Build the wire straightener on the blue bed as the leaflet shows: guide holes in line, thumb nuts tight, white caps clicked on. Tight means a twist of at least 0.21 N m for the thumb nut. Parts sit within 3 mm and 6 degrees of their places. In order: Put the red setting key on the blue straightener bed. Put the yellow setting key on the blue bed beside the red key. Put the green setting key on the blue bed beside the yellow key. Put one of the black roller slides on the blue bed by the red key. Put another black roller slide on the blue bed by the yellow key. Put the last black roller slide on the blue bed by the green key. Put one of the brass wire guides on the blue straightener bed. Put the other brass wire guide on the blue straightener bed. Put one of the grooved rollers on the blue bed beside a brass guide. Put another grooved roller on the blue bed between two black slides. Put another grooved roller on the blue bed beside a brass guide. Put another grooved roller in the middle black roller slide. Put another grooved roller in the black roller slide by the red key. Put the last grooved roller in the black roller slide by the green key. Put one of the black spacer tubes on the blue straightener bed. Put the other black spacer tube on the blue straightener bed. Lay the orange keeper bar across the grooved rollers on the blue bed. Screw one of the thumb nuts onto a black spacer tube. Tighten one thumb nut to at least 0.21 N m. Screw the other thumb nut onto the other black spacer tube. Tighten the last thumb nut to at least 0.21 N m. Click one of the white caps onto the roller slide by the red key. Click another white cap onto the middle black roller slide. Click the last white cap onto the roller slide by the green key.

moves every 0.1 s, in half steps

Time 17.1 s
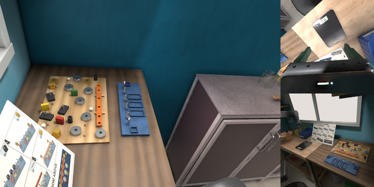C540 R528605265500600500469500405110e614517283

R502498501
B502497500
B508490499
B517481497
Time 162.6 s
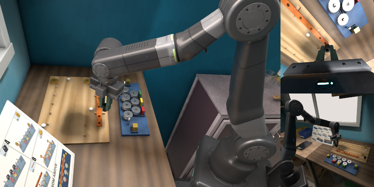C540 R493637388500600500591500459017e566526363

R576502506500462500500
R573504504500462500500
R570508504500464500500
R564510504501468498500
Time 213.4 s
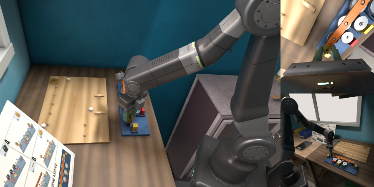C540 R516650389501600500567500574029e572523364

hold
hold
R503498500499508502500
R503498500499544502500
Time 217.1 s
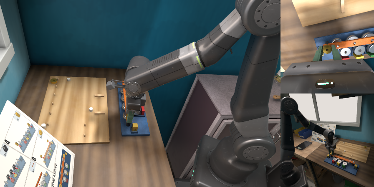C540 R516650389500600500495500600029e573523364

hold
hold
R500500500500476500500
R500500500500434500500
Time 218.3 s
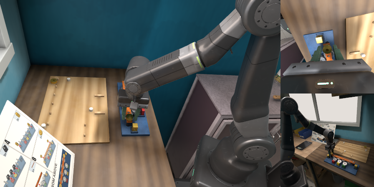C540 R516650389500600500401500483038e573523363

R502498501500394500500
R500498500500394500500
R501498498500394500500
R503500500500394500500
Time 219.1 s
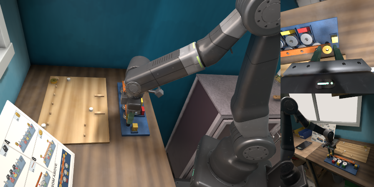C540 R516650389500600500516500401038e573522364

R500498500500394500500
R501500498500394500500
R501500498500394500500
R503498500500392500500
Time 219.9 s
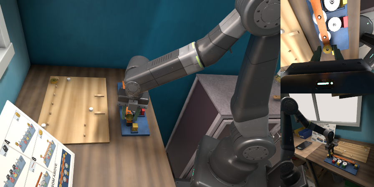C540 R516650389501600500600499504038e572523364

hold
hold
R503498500500502500492
hold
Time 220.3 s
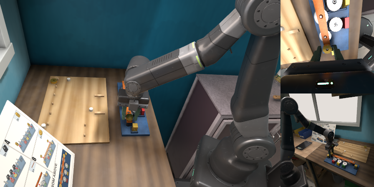C540 R516650389500600499600500505038e572523364

hold
R502498501500500500492
R502498501500500500492
hold
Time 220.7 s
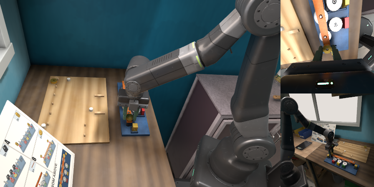C540 R516650389500600499600500505029e573523364

R502498501500524500492
R502498501501568498500
R502498501501600498500
R502498501501610498500
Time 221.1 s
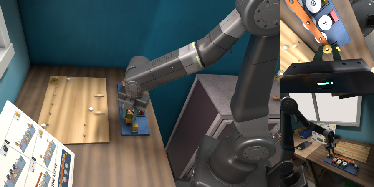C540 R516650389500600499589500454029e573523364

R502498501500612500500
R503498500500612500500
R503498500500610500500
R503498500500610500500
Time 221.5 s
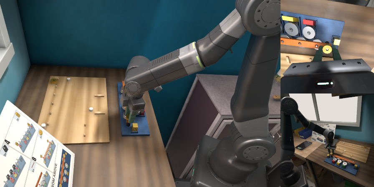C540 R516650389500600500528500404029e573522364

R503498500500612500500
R503498500500612500500
R503498500498612499500
R503498500498612499500
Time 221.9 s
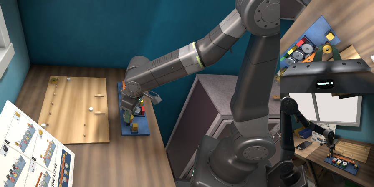C540 R516650389500600500448500414029e573523364

R503498500500610500500
R503498500500610500500
R503498500500612500500
R503498500500612500500
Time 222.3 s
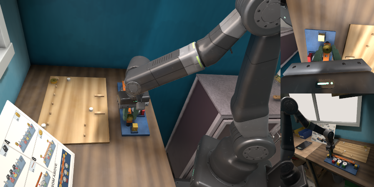C540 R516650389500600500402500479029e573523364

R501498498500612500500
R501498498498612499500
R500498500500614500500
R502498501501612498500
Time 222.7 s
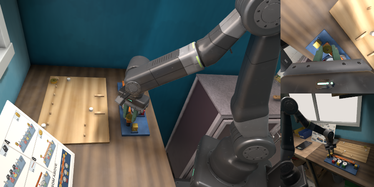C540 R516650389500600500417500556028e572523364

R503500500500612500500
R501500498500614500500
R503500500500590500500
R503498500500546500500
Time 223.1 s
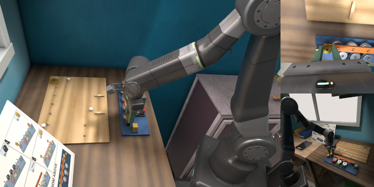C540 R516650389500600500472500596028e572523364

hold
hold
R500498500500500500510
hold
hold
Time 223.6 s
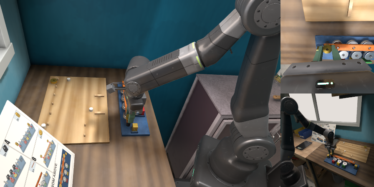C540 R516650389500600500475500597028e572523364

hold
R503500500500492500500
R503500500500456500500
R503500500500416500500
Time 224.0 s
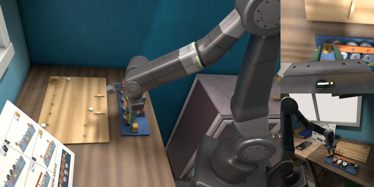C540 R516650389500600500462500593038e572523364

R501498498500396500500
R501498498500400500500
R501498498499438502500
R502500501499478502500
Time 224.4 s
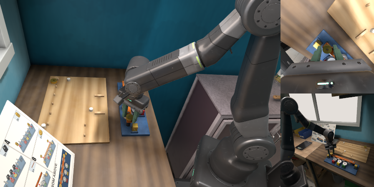C540 R516650389500600500415500553038e572523364

R502500501500496500500
R503498500500500500492
R501498498
hold
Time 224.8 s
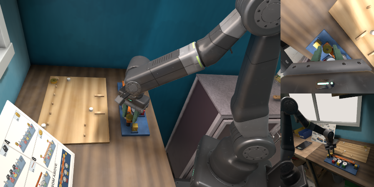C540 R516650389500600499413500550030e573523364

R502500501500500500492
hold
hold
R503500500500506500500
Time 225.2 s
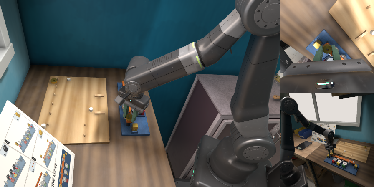C540 R516650389500600499413500550028e572523364

R503500500500532500492
R503498500500556500500
R501498498500546500500
hold
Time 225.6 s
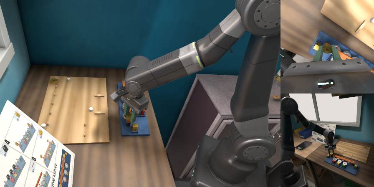C540 R516650389500600499428500569028e573523364

hold
hold
R503498500500504500510
hold
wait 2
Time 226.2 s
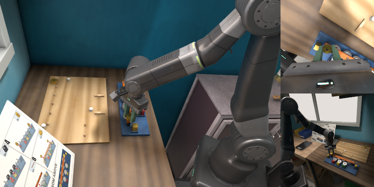C540 R516650389500600500431500572036e573523364

hold
hold
R500490500
R500470500
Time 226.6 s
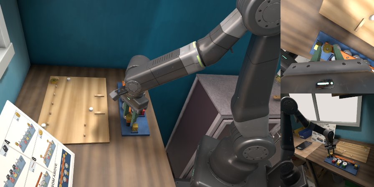C540 R516649389500600500432500573038e573522364

R485458511501486498500
R454458529505464497500
R426470548508444494500
R412480554509430495500
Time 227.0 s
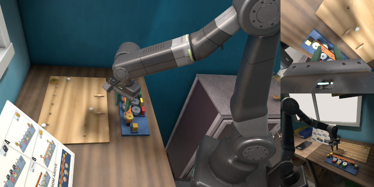C540 R505641396503600504413500549038e571523365

R409488559511424496503
R407492558513422497500
R407496558511422499500
R404498558513422500500
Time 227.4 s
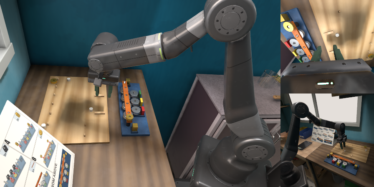C540 R484640409500599512400500494041e558531369

R404500558513422503500
R403500557512422505500
R403502557510422506500
R401504555511422509500
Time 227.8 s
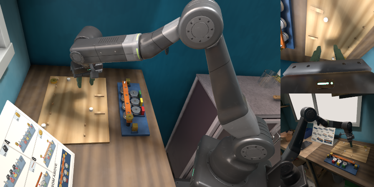C540 R463640421488598517419501441041e546541374

R401506553509422511500
R402508551508422512500
R402510551505422512500
R402512551504422514500
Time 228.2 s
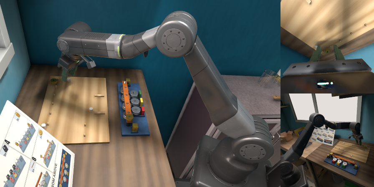C540 R442642432473596510465500406041e536553382

R406516549501424514500
R413522544501428514500
R430524533501442511500
R456524521499464507500
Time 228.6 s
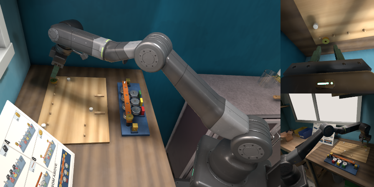C540 R427647441464593497508500400041e526575393

R479518509499484504500
R493508502
hold
hold
hold
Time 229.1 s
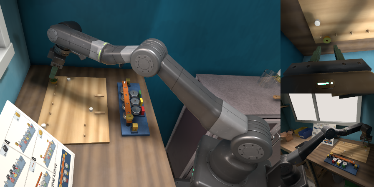C540 R424649442463593494515500401041e524582395

R503510500
R504524498
R504536498
R501538498
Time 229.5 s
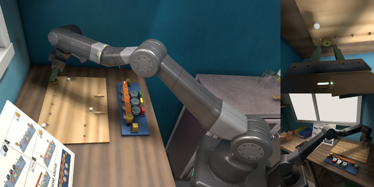C540 R424654442463593494515500401041e523583396

R501534498
R501526498
R503512500
hold
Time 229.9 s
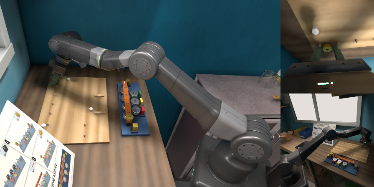C540 R424660442463593494515500401041e522585396

hold
R501498498500500500460
R501498498
hold
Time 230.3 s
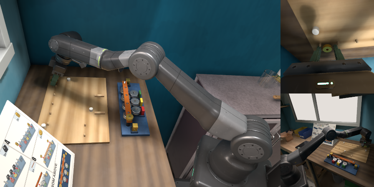C540 R424660442463593494515500401041e522585396

hold
hold
hold
R501494498
R504476498500498500500
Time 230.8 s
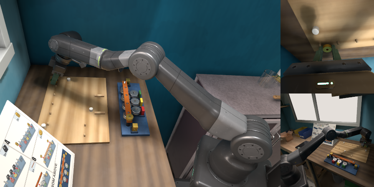C540 R424660442463593494515500401028e522585396

R507454498502496501500
R523438501502484501500
R544436500500472500500
R564444504498464499500
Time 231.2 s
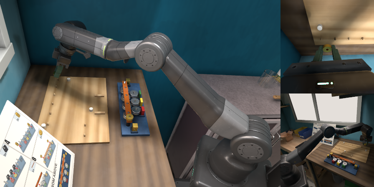C540 R430647442464593490529500404028e526577396

R577456505498462499500
R586468507500462500500
R587474505500462500500
R590480505498460499500
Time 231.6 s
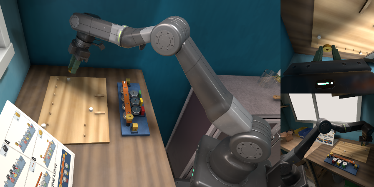C540 R445641443467593481551501414028e536562399

R590486505498460499500
R591488506500460500500
R591490506501462498500
R591494506501462498500
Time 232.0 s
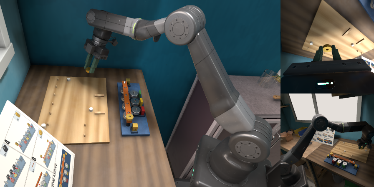C540 R467639445475593472576500435028e545553402

R591498506500460500500
R591498506498460499500
R591500506500462497500
R591504506501462498500
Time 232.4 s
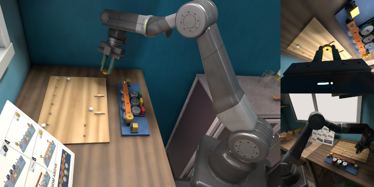C540 R486639446485593466591500459028e553547404

R591504504500462500500
R588508504500462500500
R580512502501466498500
R561516499501476498500
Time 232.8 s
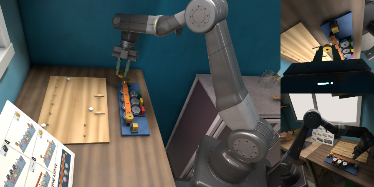C540 R502641447493593463598500482028e559543405

R539514497500486500500
R521508497500492500500
hold
hold
hold
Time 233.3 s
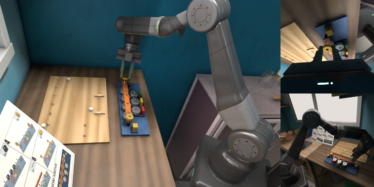C540 R507644447496593463599500489028e560542405

hold
hold
R500498497
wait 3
R503506497
R503512497
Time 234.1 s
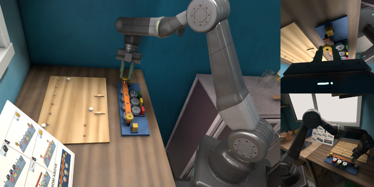C540 R507645446496593463599500489028e560543405

R501514498
R501512498
hold
hold
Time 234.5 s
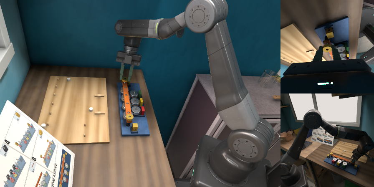C540 R507647446496593463599500489028e559544406

hold
R501504498
R501508498
hold
R501500498
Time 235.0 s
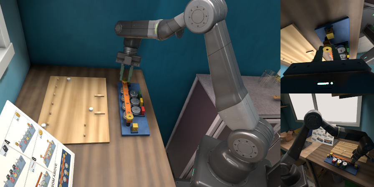C540 R507648446496593462599500489027e559544406

hold
hold
R501500498500502500514
hold
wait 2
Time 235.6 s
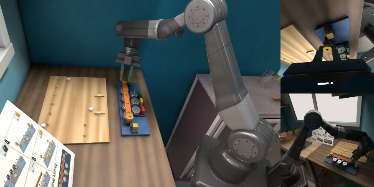C540 R507648446495593462599500488035e559544406

hold
hold
R501498498506490500500
R501496498513470500500
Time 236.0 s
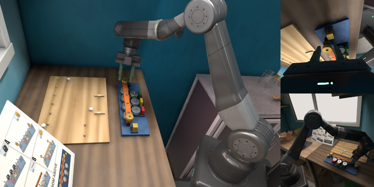C540 R507648447498594465600500494041e559544406

R501498496520458501500
R501498496521454502500
R501498498521454502500
R500500500520452504500
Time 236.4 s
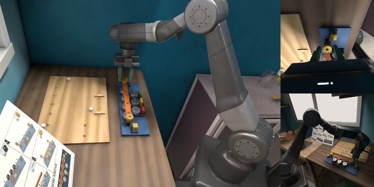C540 R507648447506598480596500527041e557542400

R501502498520452507500
R501500498521454510500
R501498498519454511500
R501500498517454511500
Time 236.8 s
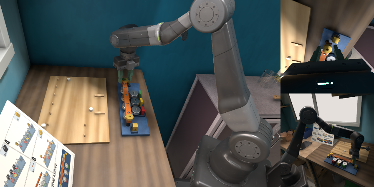C540 R507649447503600496581500559041e559538395

R501500498512464510460
hold
hold
hold
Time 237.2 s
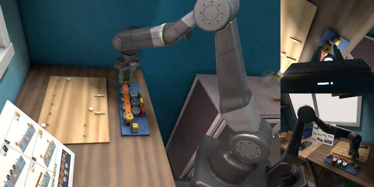C540 R507649447500600500573500568037e560536393

R501498498500500500500
hold
hold
hold
R501498498500544500500
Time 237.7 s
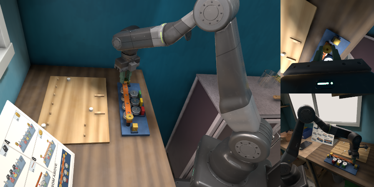C540 R507649447500600500576500565027e560536393

R501498498500590500500
R500498497500612500500
R500498497500614500500
R500498497500612500500
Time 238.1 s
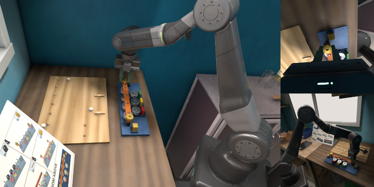C540 R507649447500600500600500490027e560536393

R501498498500612500500
R501498498500614500500
R501498498500614500500
R501498498500612500500
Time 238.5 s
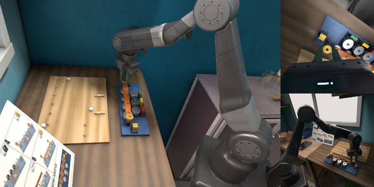C540 R507649447500600500560500420027e560536393

R501498498500612500500
R501498498500614500500
R501498498500614500500
R503498497500612500500
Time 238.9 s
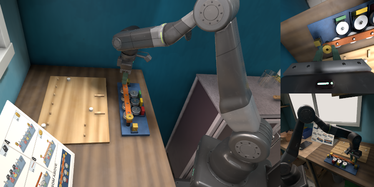C540 R507649447500600500491500400027e560536393

R503498497500612500500
R503498497498614499500
R503498497498614499500
R503498497500614500500
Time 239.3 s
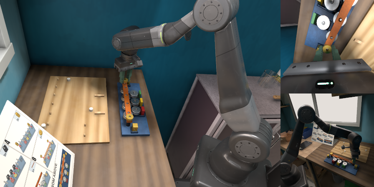C540 R507649447500600500415500448027e560536393

R501498496500612500500
R501498496500612500500
R501498496500614500500
R501498496500614500500
